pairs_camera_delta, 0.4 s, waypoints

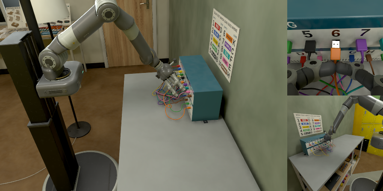R 229 -79 1454, 73 56 38, -3 59 -81, 0, tips 0 -11 159, 30 114 165, 0 9 162, -30 110 168. Base. Camera 893, -5 -83 -55

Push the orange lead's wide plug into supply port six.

position x=+8 y=-8 z=-8 rotation rx=+0.3 ry=+1.1 rz=-3.8 thumb thumb_x=+0 thumb_y=+3 thumb_z=-2 index index_x=+0 index_y=-4 index_z=+2 middle middle_x=+0 middle_y=-6 middle_z=-3 ring ring_x=+0 ring_y=+0 ring_z=+0 | base forward=+0 left=+0 turn_left=+0.0
